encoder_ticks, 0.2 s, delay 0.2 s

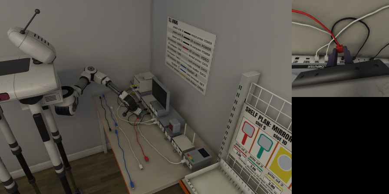R joints -60 100 108 121 -63 -69 -95, 734 60 861, 38 18 -91, -44 90 0, 20. Torso joints 661. Base. Camera 290 -1094 1850, 34 77 -55, 92 -40 0
1369,3186,3282,3422,1334,1261,965,20,661,0,0,2048

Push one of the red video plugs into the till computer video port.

1365,3171,3301,3333,1309,1393,1235,0,663,0,0,2048
